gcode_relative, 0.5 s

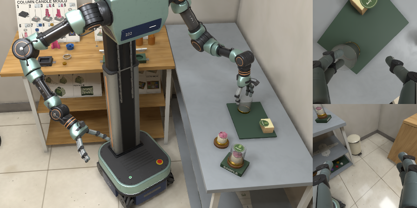R 393 -417 952, 80 34 -50, 41 -91 2, 126, tips 0 -75 146, 12 74 147, -12 74 147. L 508 392 955, 16 5 -99, 19 -98 -2, 84, tips 0 51 145, 12 -50 147, -12 -50 147. Base. Camera 1415 -812 2140, -62 44 -65, 57 82 1

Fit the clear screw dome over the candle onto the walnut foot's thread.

T1 G91 G1 X0.1 Y0.7 Z0.2
T2 G91 G1 X-15.7 Y44.8 Z-9.1 A-2.8 B7.9 C7.8 S83.7
